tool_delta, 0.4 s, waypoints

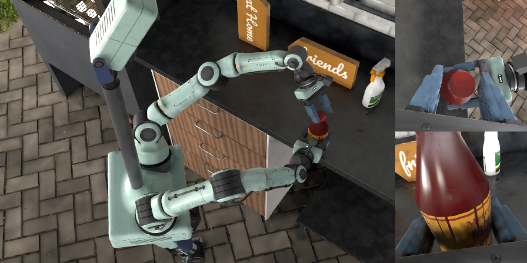R 281 1486 978, 50 19 85, 86 1 -51, 69. L 278 1360 968, 39 81 -45, -76 0 -65, 49. Camera 1564, -9 82 56, 99 11 0

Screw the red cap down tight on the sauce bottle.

R500500500500500500489 L499500500541500444500
